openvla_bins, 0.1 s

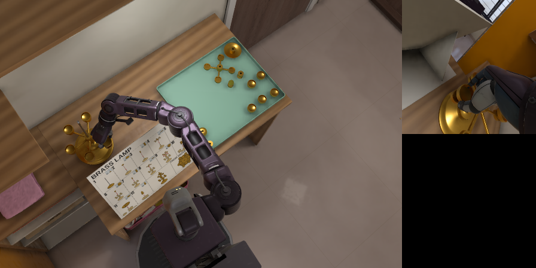R -371 30 1575, -6 31 95, -55 78 -29, 21, tips 13 16 104, 12 61 105, 6 38 53, -9 35 47, -18 35 43. Base. Camera 1688, 6 -31 -95

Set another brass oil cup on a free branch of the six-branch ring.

129 128 128 128 128 128 19 128 128 128 128 128 128 128 128 128 128 128 128 128 128 128 128 128 128
